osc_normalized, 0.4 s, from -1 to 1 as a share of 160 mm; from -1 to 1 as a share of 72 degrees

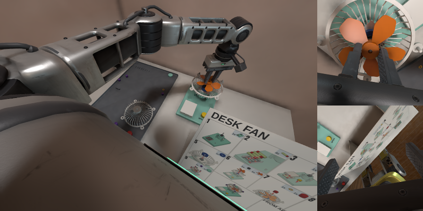R 325 -270 456, 0 0 -100, -58 -82 0, 110. L 550 30 150, 0 0 -100, -64 77 0, 28. Base. Head 32 57. Camera 99 37 511, 46 29 -84, 53 -85 0

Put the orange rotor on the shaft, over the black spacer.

[0.000, 0.000, 0.000, 0.000, 0.000, 0.000, -1.00, -0.004, -0.003, -0.066, 0.000, 0.000, 0.000, 1.00, 0.000, 0.000, 0.000, 0.000, 0.000]
